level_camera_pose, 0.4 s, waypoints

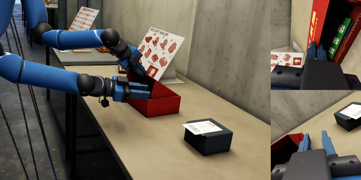R 65 357 1032, 96 12 24, 20 31 -93, 30. L 61 345 1242, 64 68 35, -60 73 -32, 7. Base. Camera 503, 3 32 95, 100 -8 0
R516589508596512524520531407030 L515586560564568535440573468007 B500500500

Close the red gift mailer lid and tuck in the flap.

R523592497597523505489564424030 L515594560580542543463591480021
